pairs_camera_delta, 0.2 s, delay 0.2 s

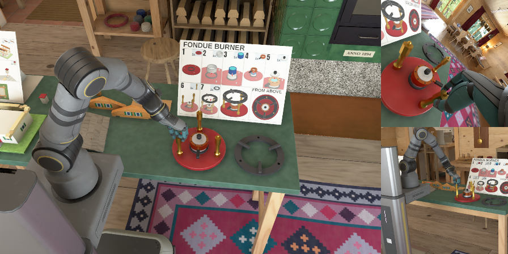R -41 37 1086, 3 67 74, 92 26 -28, 10, tips 14 23 105, 13 55 106, 6 36 62. Base. Camera 936, -3 -67 -74

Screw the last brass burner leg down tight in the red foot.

position x=+0 y=+0 z=+0 rotation rx=+1.5 ry=+28.6 rz=+31.3 grip=-10 thumb thumb_x=-1 thumb_y=+5 thumb_z=-2 index index_x=+1 index_y=-5 index_z=-2 middle middle_x=+0 middle_y=+0 middle_z=-4 | base forward=+0 left=+0 turn_left=+0.0
